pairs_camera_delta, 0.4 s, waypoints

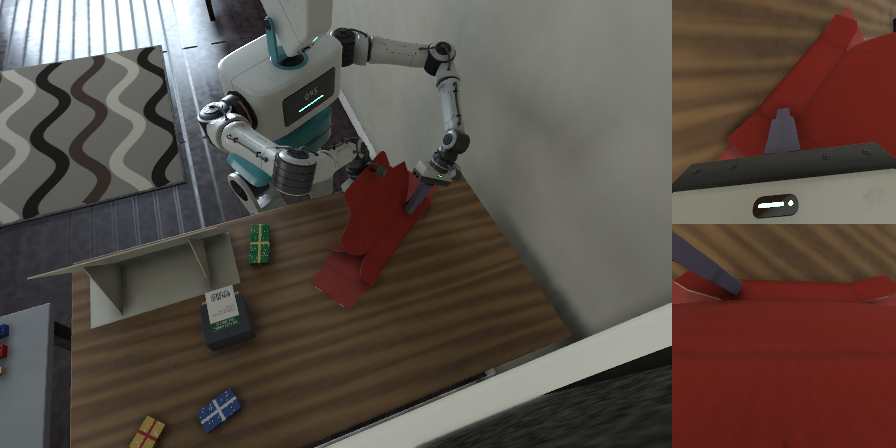R 118 -31 1205, 27 71 65, -68 62 -39, 110. L 245 -51 1206, -41 74 54, -84 -8 -54, 0. Base. Camera 1042, 3 -52 -85

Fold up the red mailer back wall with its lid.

R: position x=-4 y=+9 z=-1 rotation rx=-0.3 ry=-0.4 rz=+1.6 | L: position x=-8 y=+9 z=+3 rotation rx=+0.3 ry=+0.1 rz=+0.8
